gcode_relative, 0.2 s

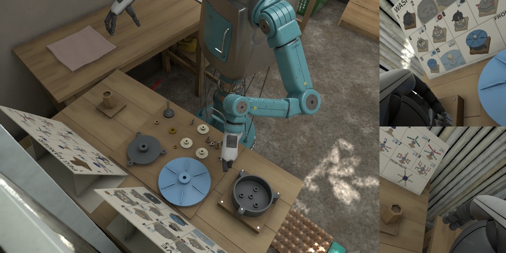R 476 -159 311, 0 0 -100, 100 0 0, 96, tips 15 -12 123, 21 106 124, 4 106 125. L 378 485 119, 3 3 -100, -53 -85 -4, 4, tips 18 -32 107, 18 -59 108, 6 -44 63. Camera 709 821 973, -28 -51 -81, -88 48 1

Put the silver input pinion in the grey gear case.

T2 G91 G1 X-14.6 Y46.8 Z-0.4 A0.2 B0.1 C0.7 S0.0
